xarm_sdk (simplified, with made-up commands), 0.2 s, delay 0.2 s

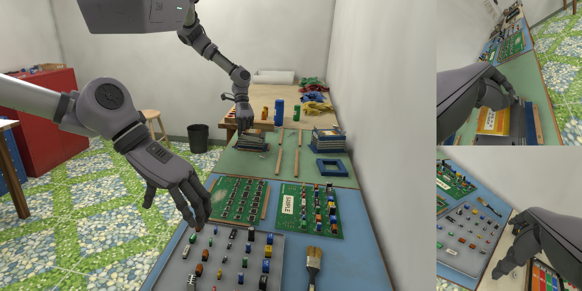R 219 -351 1000, 0 0 -100, 100 0 0, 96, tips 15 -12 123, 26 105 124, 5 106 125, -16 106 122, -40 102 103. L 187 419 855, 0 -7 -100, -37 93 -6, 0, tips 13 -42 123, 21 -55 125, 5 -43 71, -11 -40 63, -27 -37 57. Base. Camera 419 -754 1316, -25 88 -40, 96 27 -2
right.set_servo_cartesian([218.9, -350.5, 999.7, -179.9, 0.2, 89.8])
right.set_gripper_position(850)
right.move_thumb(15.0, -12.1, 123.1)
right.move_index(25.9, 105.4, 124.4)
right.move_middle(5.0, 106.3, 125.3)
right.move_ring(-16.1, 106.2, 121.7)
right.move_little(-39.7, 102.0, 103.2)
left.set_servo_cartesian([186.6, 419.4, 855.1, -176.3, -1.2, -158.5])
left.set_gripper_position(0)
left.move_thumb(12.9, -42.3, 123.2)
left.move_index(21.1, -54.7, 124.8)
left.move_middle(5.0, -43.5, 70.9)
left.move_ring(-11.4, -40.2, 62.7)
left.move_little(-27.1, -37.5, 56.6)
base.move(0.0, 0.0, 0.0)

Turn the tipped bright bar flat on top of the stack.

right.set_servo_cartesian([218.9, -350.6, 999.7, -179.9, 0.2, 89.8])
right.move_thumb(15.0, -12.0, 123.1)
left.set_servo_cartesian([186.6, 419.3, 855.2, -176.3, -1.2, -158.5])
left.set_gripper_position(2)
left.move_thumb(17.9, -55.3, 118.2)
left.move_index(20.2, -39.8, 118.2)
left.move_middle(5.0, -43.5, 66.8)
left.move_ring(-11.4, -40.2, 58.5)
left.move_little(-27.1, -37.5, 54.6)
base.move(0.0, 0.1, 0.0)
